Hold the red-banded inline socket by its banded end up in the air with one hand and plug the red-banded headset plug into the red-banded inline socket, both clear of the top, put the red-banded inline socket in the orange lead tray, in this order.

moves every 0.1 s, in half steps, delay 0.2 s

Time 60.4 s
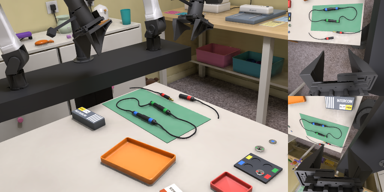C524 R451573497537593499438526574075 L531573530478587457425513565075

hold
R513508504496490504500 L500510492499512496500
R531520509489472508470 L500526477499528490470
R555534513480454514500 L502544462499550482500
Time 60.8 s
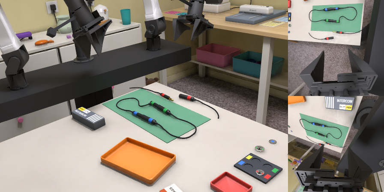C524 R451574498537593499437526573075 L531573530477587457427513567075

R575544516473438518500 L503558452499566473500
R589552519469426520500 L503568446497578469500
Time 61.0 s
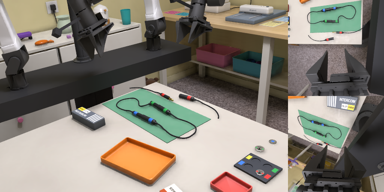C524 R456577499533595498426526562045 L531577526475588460438517576045

R595558522466420522500 L503574441499584467500
R599562523464416524500 L503578438499588467500
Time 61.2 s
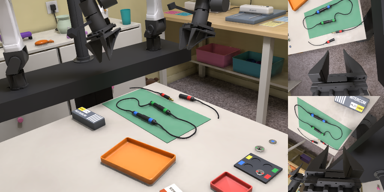C524 R464581500527596496413526541045 L531583521475590465460523589045

R600564525464416527500 L505580439497588466500
R599564523464418527500 L505578439497588466500
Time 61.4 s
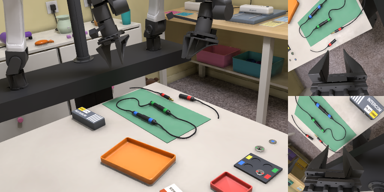C524 R473587503521597491403522513045 L531590515476593472489527596045

R595564519466420525500 L507574439499584467500
R583556513469430522500 L506564446500574472500
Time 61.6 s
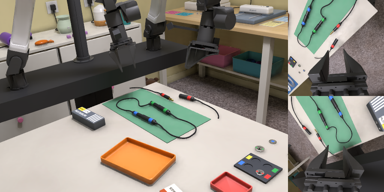C524 R483593505516598485402514485045 L532598509479595477520527594045

R568546509474442520500 L503552458500562477500
R544532505483460514500 L500536472499542484500
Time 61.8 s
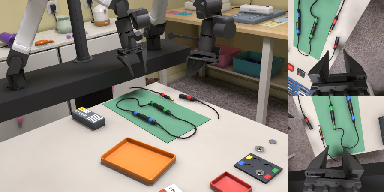C524 R491598507514597479408504460045 L532604504483597481545524586045

R521518502490478507500 L499520484500522492500
hold
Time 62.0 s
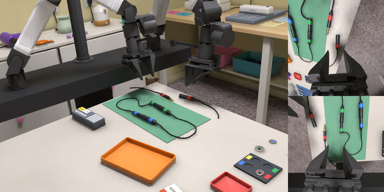C524 R496601507513596475415497447045 L532607501486598483559522578045

R503502500
L503502500
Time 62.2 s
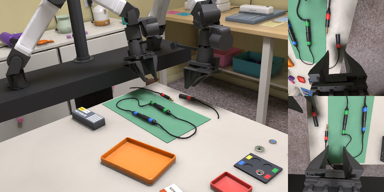C524 R497602507513596474417496445045 L532608500486598484562521576045

hold
R501500499
hold
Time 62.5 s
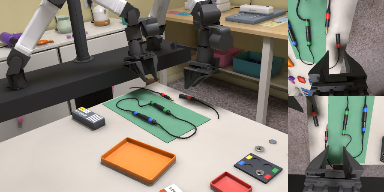C524 R497602507513596474417496445045 L532608500486598484562521576045

hold
L501530501506504494485
L500558503509504492500
L501564501507502493500
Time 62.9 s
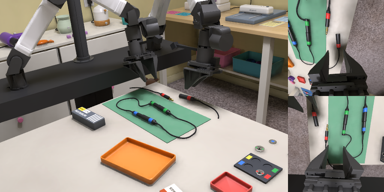C524 R497602507513596474417496445045 L532609500486598484562521576044

L500552500504502496500
L500532500
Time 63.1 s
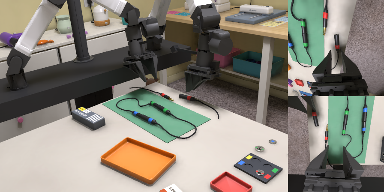C524 R497602507513596474417496445045 L532615500489599487564517575030

hold
hold
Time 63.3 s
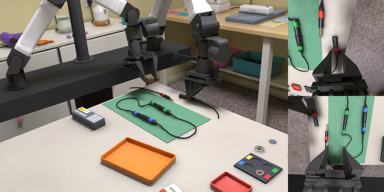C524 R497602507513596474417496445045 L532619500490599488564516575030

hold
L501504501501500499470
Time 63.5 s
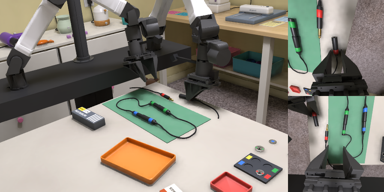C524 R497602507513596474417496445045 L532620500490599488564516575030

hold
hold
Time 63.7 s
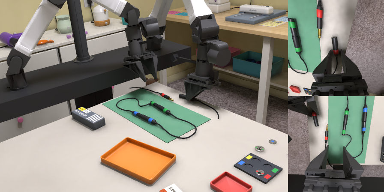C524 R497602507513596474417496445045 L532620500490599489564515575021

L500502500
hold
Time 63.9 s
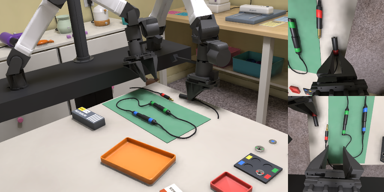C524 R497602507513596474417496445045 L532620500490599489564515575015

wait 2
R508506500 L501474499500500500500
R518512502 L503446497499502501500
R527518502 L503426492491512508500
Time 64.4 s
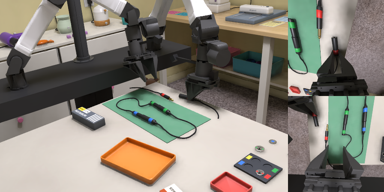C524 R497602507513596474417496445045 L532620500490599489564515575015

R528520500 L499426487486524517500
R531522500 L497430483481534527500
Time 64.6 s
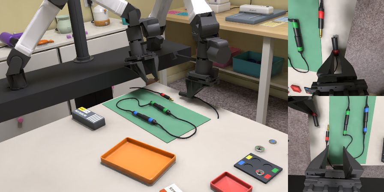C524 R499604508513596474417496445045 L532614500489599488565516574015

R531524500 L496436482479538530500
R528522500 L496446482479536530500
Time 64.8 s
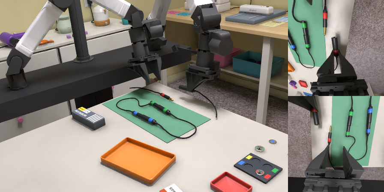C524 R502605508513596474417496445045 L532607498482597485570524568015

R523520500 L496458484483530525500
R516512499 L497474491489520517500
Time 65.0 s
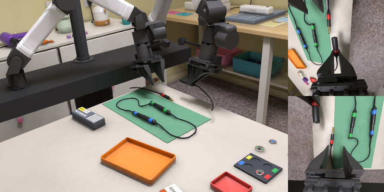C524 R505608508513596474417496445045 L532601497470594481575535556015

hold
L499496499
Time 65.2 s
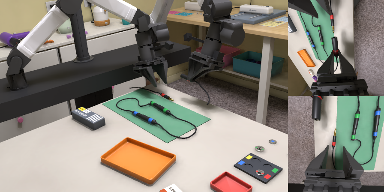C524 R507609508513596474417496445045 L532598495462590479577544547015

R500502497
hold
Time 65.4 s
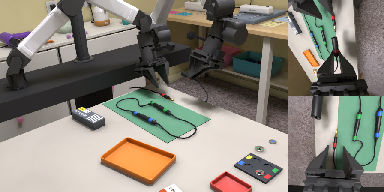C524 R508609508513596474417496445045 L532597495460589479577545545015

hold
hold
R501528493494504508482
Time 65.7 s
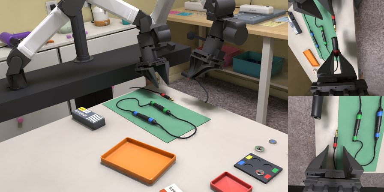C524 R508609508513596474417496445045 L532597495460589479577545545015

R503552489491508514500
R503560489493508510500
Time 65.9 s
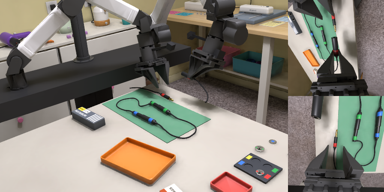C524 R508611508512595473417495445041 L532597495460589479577545545015

R501550493
R500532497
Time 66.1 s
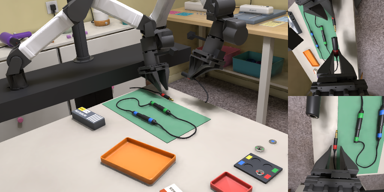C524 R508617507507595470415490448027 L532597495460589479577545545015

hold
R501510499500502500473
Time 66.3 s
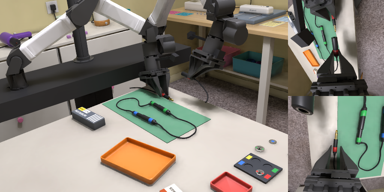C524 R508620507506595469415489448027 L532597495460589479577545545015

hold
hold
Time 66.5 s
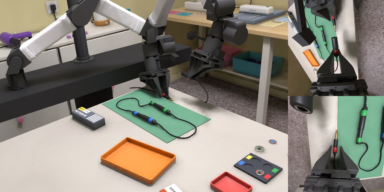C524 R508620507506595469415489448027 L532597495460589479577545545015

hold
hold
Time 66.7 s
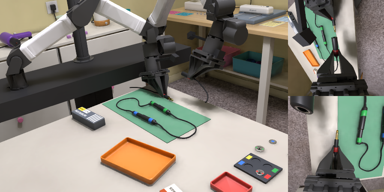C524 R508620507506595469415489448012 L532597495460589479577545545015

hold
R497476503503502497500 L479500496499502504500
R491444508506502492500 L459500490
R476422524513504476500 L442498481497504506500
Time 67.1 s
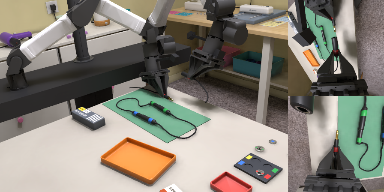C524 R508619507507595469415489449012 L530597495459589479577546544015

R459418538519508462500 L431492475497504506500
R445424549524510453500 L425490475497504506500
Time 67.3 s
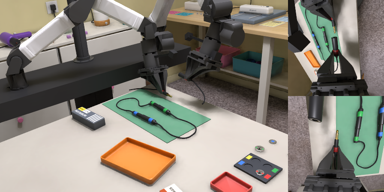C524 R505610509515595474414499449012 L524597493458588479577547543015

R445432543526510452500 L427490480497504506500
R462448518521508462500 L438492491
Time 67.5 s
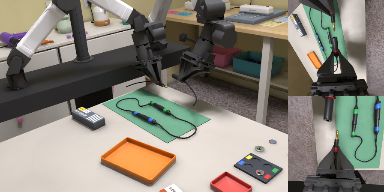C524 R502604513525594479413512452012 L519597491457588479577548542015

R484466496513506476500 L453494504499502504500
R499482487507504487500 L473496507
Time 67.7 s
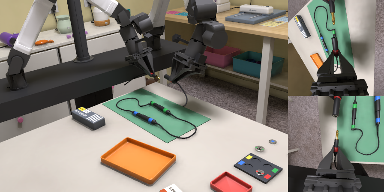C524 R497599516538591485415528456012 L513596490455587479577549541015

R500490492
L494496500
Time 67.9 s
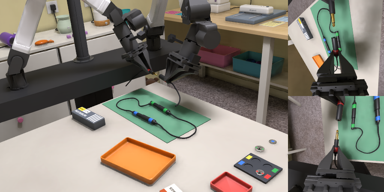C524 R497597514542590486416533457012 L510596491455587479577550540015

hold
hold
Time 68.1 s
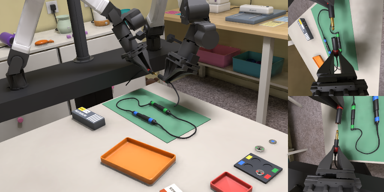C524 R497597514542590487416533458012 L510596491455587479577550540015

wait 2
R506500494500502500500
R507502487500506500500
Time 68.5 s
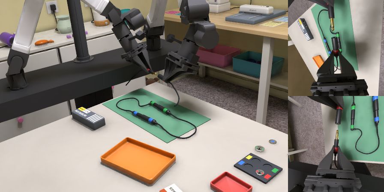C524 R497597514542590487415533458012 L510596491455587479577550540015

R509502486500508500500
R507502487
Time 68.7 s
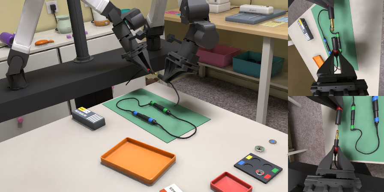C524 R498597513542590486415533459012 L510596491455587479577550540015

R510500490
R510500490
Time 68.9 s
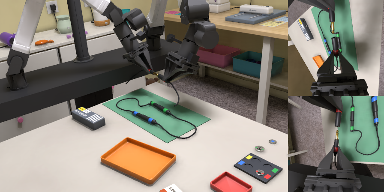C524 R498597512542590486414533461012 L510596491455587479577550540015

R509500492500500500500
R507500490
